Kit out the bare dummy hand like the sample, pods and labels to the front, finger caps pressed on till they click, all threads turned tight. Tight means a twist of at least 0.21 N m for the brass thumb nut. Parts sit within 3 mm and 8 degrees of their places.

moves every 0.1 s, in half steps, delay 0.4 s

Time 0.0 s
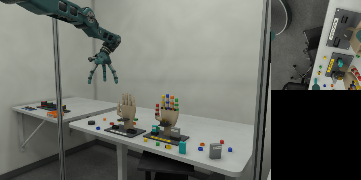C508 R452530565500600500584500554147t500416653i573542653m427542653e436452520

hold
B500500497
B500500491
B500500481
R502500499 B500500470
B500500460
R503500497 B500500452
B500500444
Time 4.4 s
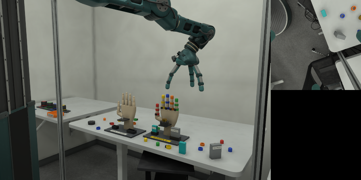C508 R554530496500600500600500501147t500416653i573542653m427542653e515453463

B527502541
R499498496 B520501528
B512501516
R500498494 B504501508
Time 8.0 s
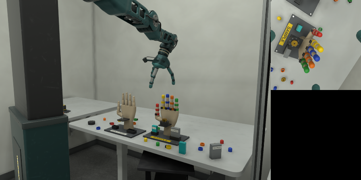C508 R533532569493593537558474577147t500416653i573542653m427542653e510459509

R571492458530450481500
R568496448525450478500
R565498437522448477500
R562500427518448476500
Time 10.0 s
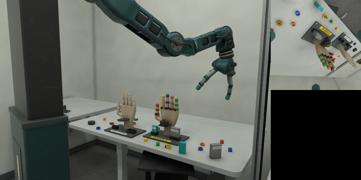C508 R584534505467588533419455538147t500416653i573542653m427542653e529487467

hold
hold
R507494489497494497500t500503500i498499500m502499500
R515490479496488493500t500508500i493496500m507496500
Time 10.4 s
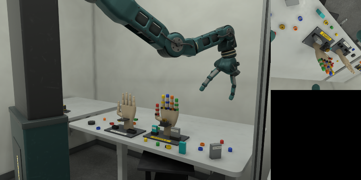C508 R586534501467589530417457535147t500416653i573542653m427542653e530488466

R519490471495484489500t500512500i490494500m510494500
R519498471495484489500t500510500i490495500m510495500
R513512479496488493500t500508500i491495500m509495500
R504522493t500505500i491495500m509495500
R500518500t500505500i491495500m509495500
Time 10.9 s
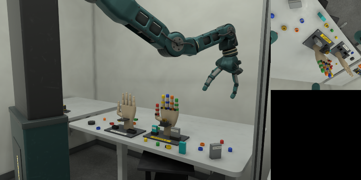C508 R587533498469591527414461531139t500422653i568539653m432539653e530487465

Rt500506500i491495500m509495500
R500500500t500507500i490495500m510495500
Rt500508500i490494500m510494500
Rt500508500i490494500m510494500
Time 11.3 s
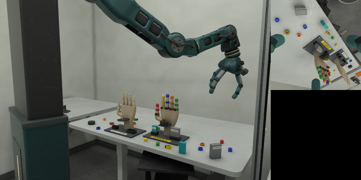C508 R590535495471593523410465526114t500433653i556532653m444532653e530488464

Rt500508500i490494500m510494500
Rt500508500i490494500m510494500
Rt500508500i489494500m511494500
R500506500t500511500i495497500m505497500
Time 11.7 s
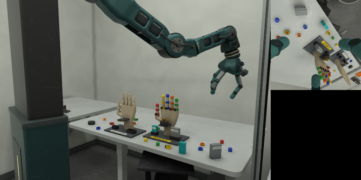C508 R590536495471593523410465526090t500441653i544526653m456526653e530488464

R500514500t500512500i495497500m505497500e500514500
R500526500t500513500e500528500
R500536500t500503499i494496498m506496498e500540500
R500546500t500511496i484491494m516491494e500544500
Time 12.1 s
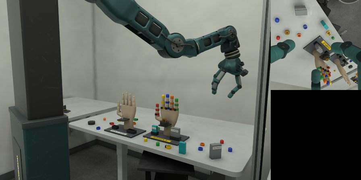C508 R590536495471593523410465526065t500452653i532519653m468519653e530488464

R500556500t500503499i498499499m502499499e498546499
R500552500t500509498i493496498m507496498e498544501
R500544500t500498502i508505503m492505503e500542500
R500540500e500542500
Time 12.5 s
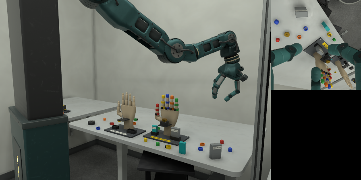C508 R590542495471593523410465526048t500464652i527515652m473515652e530493464

R500538500e500542500
R500540500e500542500
R500540500e500542500
R500544500e500542500
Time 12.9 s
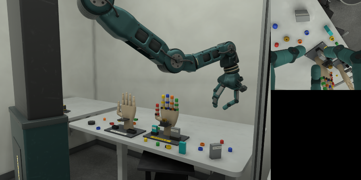C508 R590552495471593523410465526040t500469651i523514651m477514651e530502464

R500542500e500542500
R500542500e500542500
R500542500e500542500
R500540500e500542500
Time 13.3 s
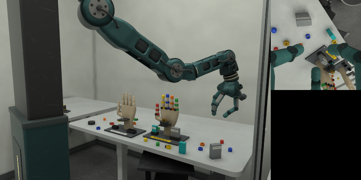C508 R590561495471593523410465526048t500467652i528516652m472516652e530511464

R500542500e500544500
R500542500e500544500
R500542500e500544500
R500542500e500544500
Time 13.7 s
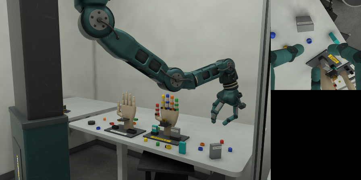C508 R590570495471593523410465526048t500467652i528516652m472516652e530520464

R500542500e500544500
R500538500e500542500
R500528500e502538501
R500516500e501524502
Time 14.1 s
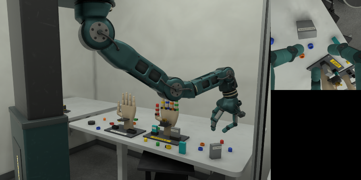C508 R590578495471593523410465526048t500467652i528516652m472516652e530529464

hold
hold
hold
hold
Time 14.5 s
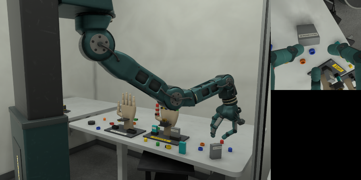C508 R590585495471593523410465526048t500467652i528516652m472516652e530537464

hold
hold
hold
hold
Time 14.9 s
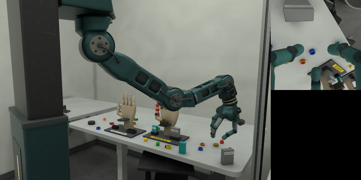C508 R590586495471593523410465526048t500467652i528516652m472516652e530538464

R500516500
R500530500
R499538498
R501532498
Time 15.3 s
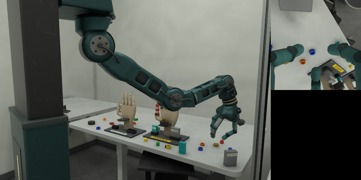C508 R590586495471593523410465526048t500467652i528516652m472516652e530538464

R499520498
R500508500
hold
hold
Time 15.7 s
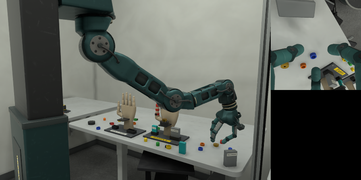C508 R590591495470593523410465526048t500467652i528516652m472516652e529539464

R500486500
R500474500500504500500
R503474497498516499500
R506484492493530498500
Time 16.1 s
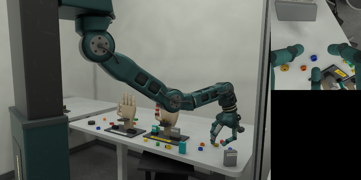C508 R590593495471593523410465526048t500467652i528516652m472516652e529540463

R511496486490546495500
R514504483486560489500
R515506479483568486500
R513502475485570484500
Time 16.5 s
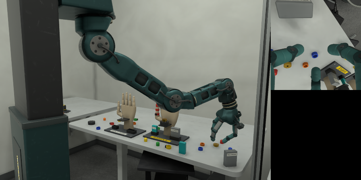C508 R590589494473593524412466533048t500467652i528516652m472516652e529540464

R512496469485568484500
R511494466482568482500
R511490466482562482500
R509490466484556482500
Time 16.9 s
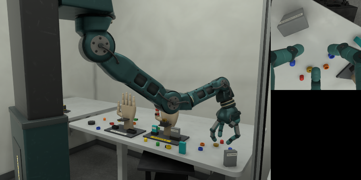C508 R594589490491597523432477570048t500467652i528516652m472516652e527541465

R508500470487544485500
R504514480490532488500
R503524489496516493500
R501526496499506496500
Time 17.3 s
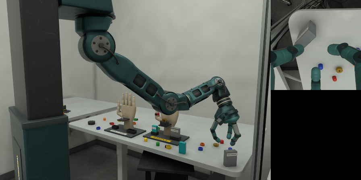C508 R596588483512599511469493595048t500467652i528516652m472516652e525543467

R500518500
hold
hold
hold
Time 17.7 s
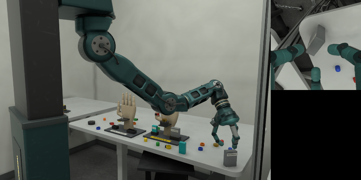C508 R598591479520598503488500599048t500467652i528516652m472516652e524543468

R501510502
R503522503498498501500
R503534503
R501538502
R500532500
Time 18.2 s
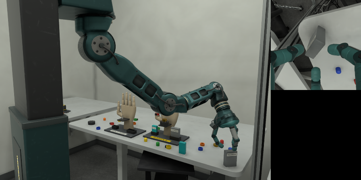C508 R598592479521598503488500599048t500467652i528516652m472516652e524544467

R500520500
R500508500
hold
hold
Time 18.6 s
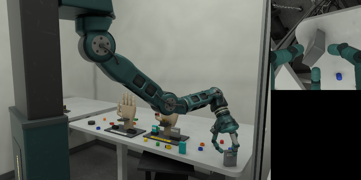C508 R598599480520598502488501599048t500467652i528516652m472516652e524543468

Rt500503500i498499500m502499500
Rt500508500i493496500m507496500
Rt500512500i490494500m510494500
Rt500512500i489494500m511494500
Rt500502499i498499499m502499499
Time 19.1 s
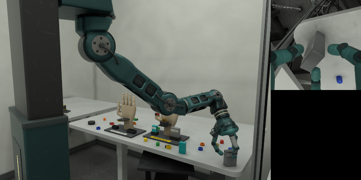C508 R598601480521598502488501599048t500467652i528516652m472516652e524544468

Rt500504497i495497496m505497496
Rt500509495i490494494m510494494
Rt500511495i489493494m511493494
Ri489494495m511494495
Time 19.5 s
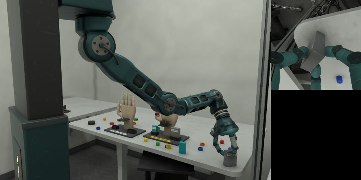C508 R598601480521598502488501599030t500477654i520512653m480512653e524544468

hold
hold
R500488500
R500476500501498502500
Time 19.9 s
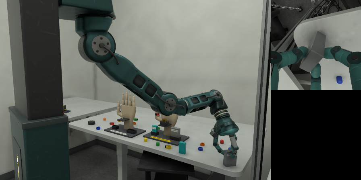C508 R598601480520598502488501599025t500476652i517510650m483510650e524544468

R497474503501488502500
R495480506501478502500i493496497m507495497
R490490509501468504500
R491496511501462504500
R488502510501460502500
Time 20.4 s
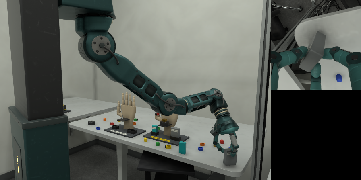C508 R598599480520598502487500599023t500475652i515509650m484509650e524544468

R488502510502460501500
R486500510502460499500
R487498512502460499500
R485498513500458500500
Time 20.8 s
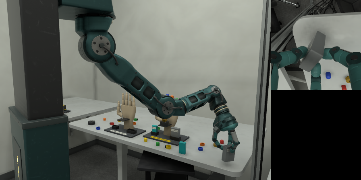C508 R596596481517598507467499594023t500475652i515509650m485509650e521547466

R483494513501458498500
R482494516501458498500
R479496519501456498500
R477498520502456499500
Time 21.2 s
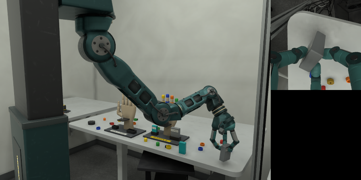C508 R594597484514598512441498581023t500475652i515509650m485509650e516553464

R475500520502456499500
R472500519502454499500
R472502519502454499500
R472500519502456499500
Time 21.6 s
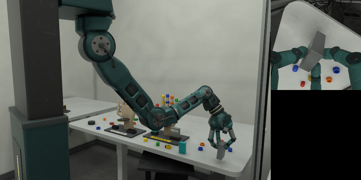C508 R590596487511598516420499559023t500475652i515509650m485509650e512557462

R470498519501456498500
R470496519501454496500
R470498519501454496500
R474502518501458496500
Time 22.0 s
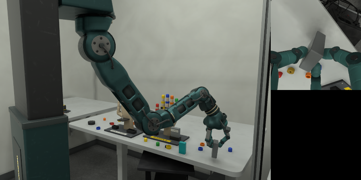C508 R584596491505598520405499531023t500475652i515509650m485509650e508561459

R477508515502462493500
R484516509501476496500
R493520504501488498500
R498514501
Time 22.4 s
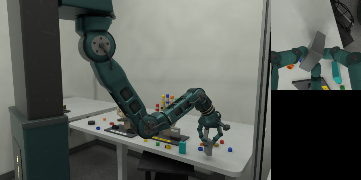C508 R578595495501598521400501499023t500475652i515509650m485509650e504564458

hold
hold
hold
R500506500
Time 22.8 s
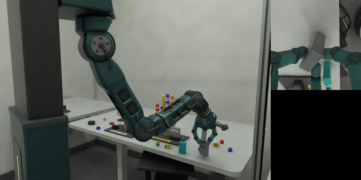C508 R574598498500598521402504480023t500475652i515509650m485509650e501565456

R500512500
R498512501
R500508500t500509497i494497497m506497497
R500506500t500503499i498499499m502499499
Rt500499500i501500500m499500500
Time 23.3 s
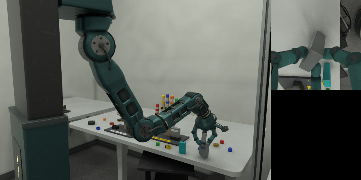C508 R575599498500598522402505480023t500475652i515509650m485509650e500566456

Rt500499500i501501500m499501500
Rt500499500i502501500m498501500
Rt500498499i503501500m498501500
R500500500t500495500i507504501m493504501
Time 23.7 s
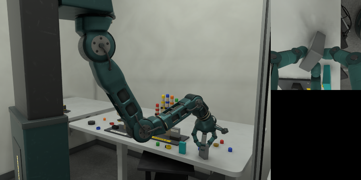C508 R575601498500598522402505480024t500475653i515509650m484509650e500566456

Rt500495500i509505502m491505502
Rt500498500
hold
Ri502501501
Rm499501500
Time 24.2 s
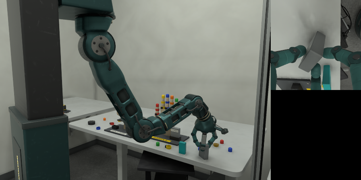C508 R574602498500598522402505480032t500471652i519511650m481511651e500566456

hold
Ri501500500
hold
R500498500
R500486500
R500470500
R500452500
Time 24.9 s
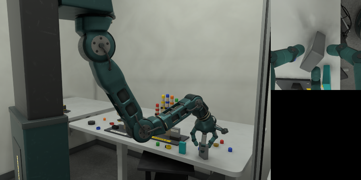C508 R574601498500598522402505480045t500468652i527515652m473515652e500566456

R500444500t500499500i501501500m498501500
R502446501497506505500
R505460503494514508500
R510476505488528514500
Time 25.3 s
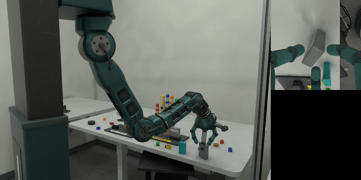C508 R574598498500598522402505480045t500468652i527516652m473515652e500566456

R513492509480544518500
R514498511475556520500
R512498511472562517500
R511496509467564510500
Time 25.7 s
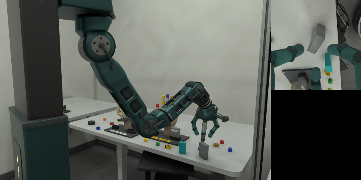C508 R575588498498598519401501486048t500468652i528516652m472516652e505563459

R508496506465564502500
R501496504465562494500
R499498502466556489500
R498508501471544486500
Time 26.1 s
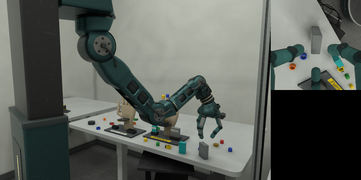C508 R577587499490599504404489527048t500468652i528516652m472516652e513554468

R498518501478530488500
R498528501488516493500
R500526500
R499518498
